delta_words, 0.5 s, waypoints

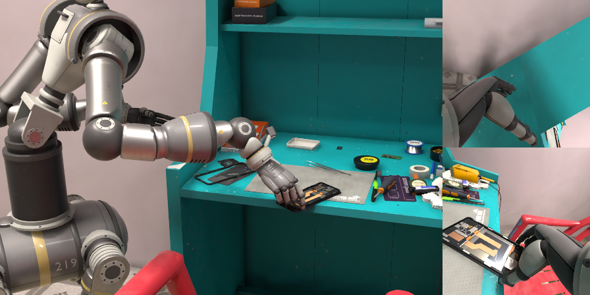R 146 645 1422, 27 94 22, 62 1 -79, 44, tips 13 -1 105, 12 73 105, 5 37 60, -8 34 53, -17 33 48. L -188 579 1893, 73 -4 -68, -63 -43 -65, 81, tips 13 10 103, 18 -89 104, 3 -89 105, -11 -90 102, -24 -88 86. Camera 1407, -1 34 94, 100 3 0

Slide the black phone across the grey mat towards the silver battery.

R left 2 up 3 away 5 cw 1 close 15t500516500i501485499m500500495r500500496l500501497 L right 0 tipright 1
